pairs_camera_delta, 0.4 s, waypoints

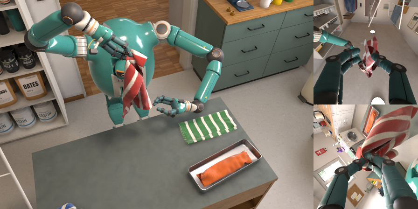R -108 -185 1028, 73 49 47, -60 15 78, 0, tips 0 -6 146, 12 5 148, -12 5 147. L 6 7 1343, -87 -2 -48, 33 72 -62, 26, tips 0 22 145, 12 -21 147, -12 -21 146. Base. Camera 2101, -1 -66 -76

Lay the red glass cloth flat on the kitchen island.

R: position x=+2 y=-17 z=-24 rotation rx=-1.2 ry=-9.1 rz=-14.2 thumb thumb_x=+0 thumb_y=+28 thumb_z=-18 index index_x=+0 index_y=-24 index_z=-14 middle middle_x=+0 middle_y=-23 middle_z=-13 | L: position x=-29 y=-1 z=-4 rotation rx=-3.5 ry=-7.7 rz=+6.9 grip=+1 thumb thumb_x=+0 thumb_y=+0 thumb_z=+0 index index_x=+0 index_y=-1 index_z=+0 middle middle_x=+0 middle_y=+0 middle_z=+0
